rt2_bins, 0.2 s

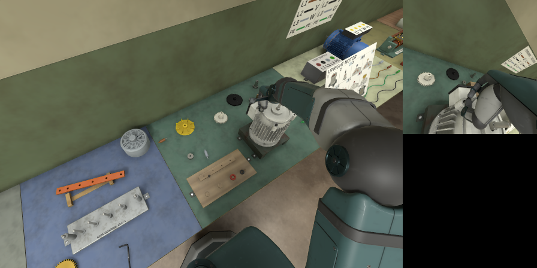R 461 534 1012, 0 0 -100, 62 79 0, 0, tips 18 36 106, 19 55 107, 7 44 63. Base. Head 58 58. Camera -24 232 1609, 28 45 -85, 85 -53 0

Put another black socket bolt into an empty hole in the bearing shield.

0 127 127 125 128 128 128 255 128 128 128 128 128 128 128 128 128 128 128 128 128 128
